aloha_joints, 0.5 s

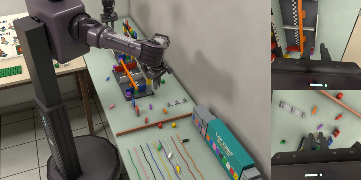R joints 83 76 -106 114 -70 -11 27, 373 -343 945, 0 -1 -100, -99 -17 0, 18. L joints 99 42 -124 78 -64 12 14, 550 307 972, 0 0 -100, -92 38 0, 25. Torso joints 845. Base. Camera -514 -1220 1963, 49 59 -64, 75 -66 -3
[1.733, 0.732, -2.157, 1.364, -1.123, 0.211, 0.250, 0.23, 1.454, 1.323, -1.849, 1.993, -1.222, -0.193, 0.472, 0.16, 0.845, 0.000, 0.000, 0.000]

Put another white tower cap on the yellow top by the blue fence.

[1.736, 0.734, -2.157, 1.368, -1.125, 0.211, 0.251, 0.23, 1.555, 1.079, -1.824, 1.997, -1.336, -0.121, 1.095, 0.08, 0.844, 0.000, 0.000, 0.000]
